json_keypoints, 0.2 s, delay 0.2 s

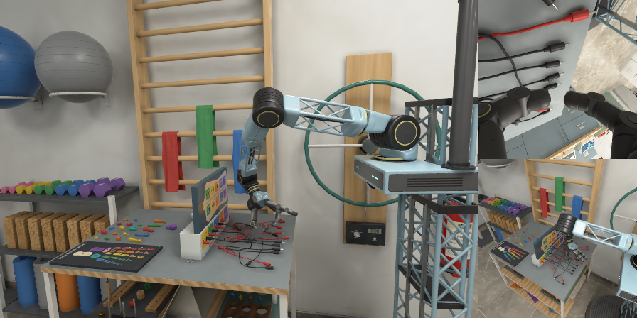R 542 -93 881, -39 48 -79, -88 6 47, 15, tips 0 -20 158, 30 125 157, 0 18 160, -30 124 157. Camera 542 1211 1394, 10 -98 -15, -99 -10 -4
{"arm": {"points": [589.2, -149.9, 975.3, 557.5, -93.6, 872.6, 526.5, -91.6, 889.3], "thumb": [0.0, -20.4, 157.8], "index": [30.3, 124.6, 156.6], "middle": [0.0, 18.1, 159.9], "ring": [-30.3, 124.2, 157.2]}}

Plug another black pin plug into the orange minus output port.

{"arm": {"points": [585.3, -83.1, 975.3, 538.9, -49.1, 868.5, 510.3, -64.3, 881.9], "thumb": [0.0, -21.1, 158.0], "index": [30.3, 124.3, 157.3], "middle": [0.0, 18.9, 159.9], "ring": [-30.3, 124.0, 157.2]}}
